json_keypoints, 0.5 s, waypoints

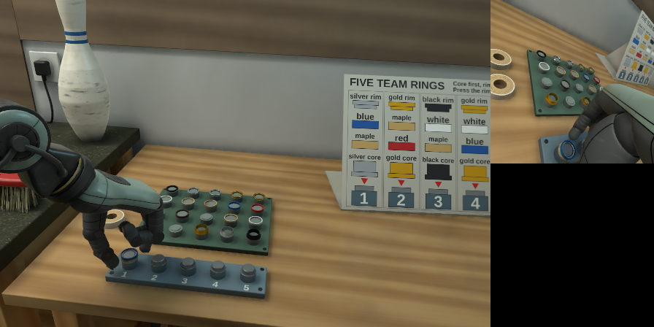R 354 -250 42, 0 -1 -100, 64 -77 1, 20, tips 19 29 148, 20 84 150, 8 52 89, -13 48 79. Camera -110 -392 414, 90 -7 -42, -6 -100 4
{"arm": {"points": [353.9, -248.0, 162.1, 340.9, -234.2, 41.9, 366.6, -265.0, 42.3], "thumb": [19.0, 28.7, 148.2], "index": [19.8, 83.9, 149.5], "middle": [8.3, 51.9, 88.5], "ring": [-13.3, 48.3, 79.4]}}

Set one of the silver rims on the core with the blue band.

{"arm": {"points": [384.7, -258.9, 181.7, 371.7, -245.1, 61.5, 397.5, -276.0, 61.9], "thumb": [19.0, 28.6, 148.2], "index": [19.7, 83.5, 149.5], "middle": [8.2, 52.9, 89.6], "ring": [-13.3, 48.4, 79.3]}}
